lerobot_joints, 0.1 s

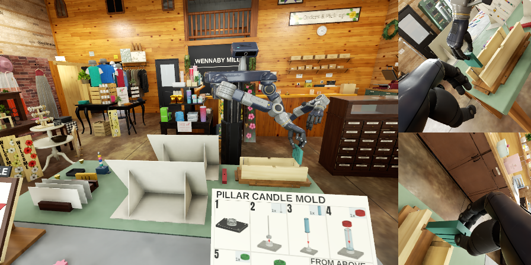R joints 12 95 -113 79 65 -33 18, 585 42 1040, 33 -15 -93, 47 88 3, 10, tips 15 33 125, 24 57 125, 6 58 125, -10 42 56, -22 42 51. L joints 61 36 -36 95 80 -98 -55, 461 262 1090, 17 -30 -94, -47 81 -34, 26, tips 15 -26 124, 24 -67 125, 6 -67 126, -10 -40 66, -21 -39 59. Torso joints 699. Base. Camera 1339 -761 1446, -91 28 -30, 31 95 -3
{"right_j1.pos": 12.4, "right_j2.pos": 94.6, "right_j3.pos": -113.3, "right_j4.pos": 78.9, "right_j5.pos": 65.2, "right_j6.pos": -33.0, "right_j7.pos": 18.3, "right_grip.pos": 10, "right_thumb_x.pos": 15.0, "right_thumb_y.pos": 33.3, "right_thumb_z.pos": 124.5, "right_index_x.pos": 23.6, "right_index_y.pos": 57.2, "right_index_z.pos": 125.4, "right_middle_x.pos": 6.3, "right_middle_y.pos": 58.5, "right_middle_z.pos": 125.3, "right_ring_x.pos": -9.9, "right_ring_y.pos": 42.4, "right_ring_z.pos": 56.0, "right_little_x.pos": -21.6, "right_little_y.pos": 41.5, "right_little_z.pos": 51.0, "left_j1.pos": 61.3, "left_j2.pos": 36.2, "left_j3.pos": -35.9, "left_j4.pos": 95.1, "left_j5.pos": 79.9, "left_j6.pos": -97.9, "left_j7.pos": -55.2, "left_grip.pos": 27, "left_thumb_x.pos": 14.7, "left_thumb_y.pos": -26.5, "left_thumb_z.pos": 124.3, "left_index_x.pos": 23.8, "left_index_y.pos": -67.4, "left_index_z.pos": 125.4, "left_middle_x.pos": 6.2, "left_middle_y.pos": -67.2, "left_middle_z.pos": 125.7, "left_ring_x.pos": -10.0, "left_ring_y.pos": -40.5, "left_ring_z.pos": 65.8, "left_little_x.pos": -21.0, "left_little_y.pos": -39.3, "left_little_z.pos": 59.4, "t1.pos": 699.3, "forward.pos": 0.0, "left.pos": 0.0, "turn_left.pos": 0.0}

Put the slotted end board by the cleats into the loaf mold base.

{"right_j1.pos": 11.2, "right_j2.pos": 94.6, "right_j3.pos": -114.7, "right_j4.pos": 79.6, "right_j5.pos": 59.8, "right_j6.pos": -34.2, "right_j7.pos": 23.4, "right_grip.pos": 0, "right_thumb_x.pos": 16.0, "right_thumb_y.pos": 42.6, "right_thumb_z.pos": 122.1, "right_index_x.pos": 22.9, "right_index_y.pos": 52.9, "right_index_z.pos": 124.4, "right_middle_x.pos": 6.0, "right_middle_y.pos": 53.8, "right_middle_z.pos": 123.3, "right_ring_x.pos": -10.4, "right_ring_y.pos": 41.9, "right_ring_z.pos": 56.4, "right_little_x.pos": -20.9, "right_little_y.pos": 40.7, "right_little_z.pos": 51.7, "left_j1.pos": 61.3, "left_j2.pos": 36.3, "left_j3.pos": -35.9, "left_j4.pos": 95.1, "left_j5.pos": 80.0, "left_j6.pos": -97.9, "left_j7.pos": -55.1, "left_grip.pos": 27, "left_thumb_x.pos": 14.7, "left_thumb_y.pos": -26.1, "left_thumb_z.pos": 124.4, "left_index_x.pos": 23.7, "left_index_y.pos": -67.7, "left_index_z.pos": 125.1, "left_middle_x.pos": 6.2, "left_middle_y.pos": -67.1, "left_middle_z.pos": 125.7, "left_ring_x.pos": -10.1, "left_ring_y.pos": -40.5, "left_ring_z.pos": 66.0, "left_little_x.pos": -20.6, "left_little_y.pos": -39.4, "left_little_z.pos": 59.8, "t1.pos": 698.9, "forward.pos": 0.1, "left.pos": 0.0, "turn_left.pos": 0.0}
